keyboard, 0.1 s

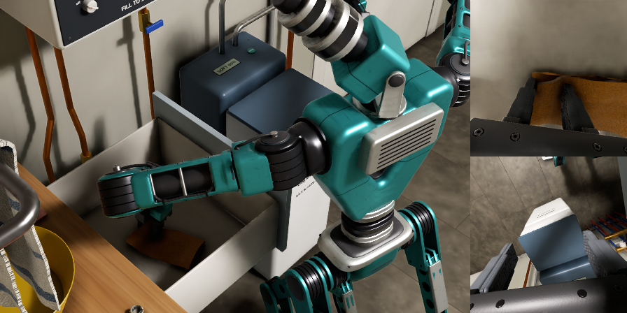R 263 1023 1413, 0 100 0, -84 0 -54, 94. L -211 1386 1128, -13 99 9, 82 16 -55, 37. Camera 2041, 0 71 71, 100 0 0

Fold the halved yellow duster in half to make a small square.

L> d1 s1 x3
